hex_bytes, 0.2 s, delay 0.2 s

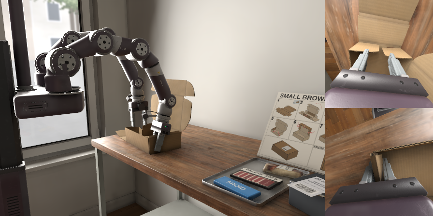R -42 385 1212, -27 95 -16, -51 0 86, 24. L -135 323 1455, 1 100 1, 87 -1 49, 57. Base. Camera 411, 0 16 99, 100 3 0

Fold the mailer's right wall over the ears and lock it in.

7EC8008437ED7EA7FFFF58067F67FB800800800617800800800
